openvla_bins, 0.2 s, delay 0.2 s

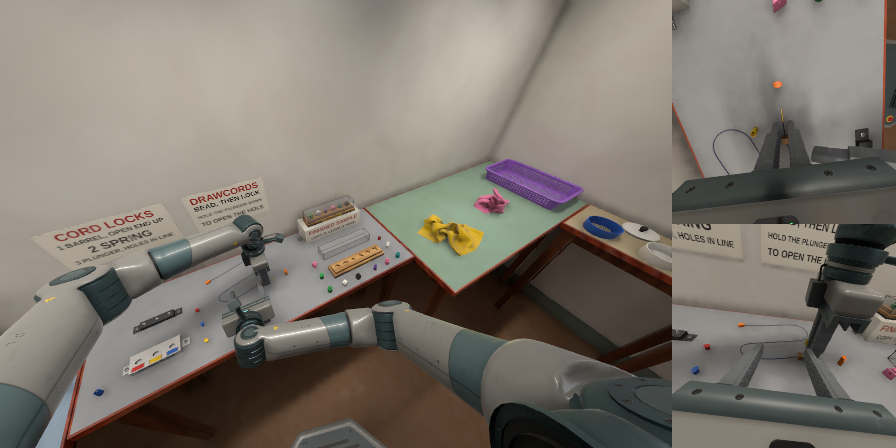R -299 223 749, -40 -24 88, 89 -30 33, 75. L -261 207 835, 0 74 67, 46 60 -66, 14. Base. Camera 731, 0 -74 -67

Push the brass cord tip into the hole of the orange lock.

128 128 128 128 128 128 149 128 128 128 128 128 128 27 128 128 128
